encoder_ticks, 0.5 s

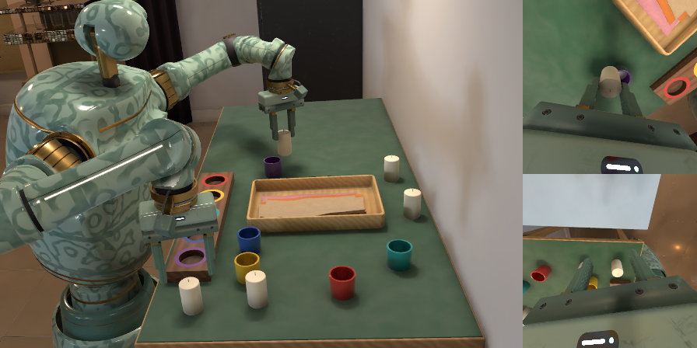R joints 151 77 -116 118 -119 128 -121, 429 -385 967, -1 -1 -100, -91 -42 1, 64. L joints 123 67 -94 123 141 -117 41, 448 294 920, 0 -1 -100, -81 -58 1, 37. Torso joints 179. Base. Camera 743 -1031 1467, -24 87 -44, 97 23 -8
3760,2929,731,3386,690,3500,675,64,3445,2811,976,3445,3649,717,2513,37,179,0,0,2048

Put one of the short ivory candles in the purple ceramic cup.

3761,2929,731,3386,690,3500,675,64,3456,2846,967,3542,3651,732,2600,31,179,0,0,2048
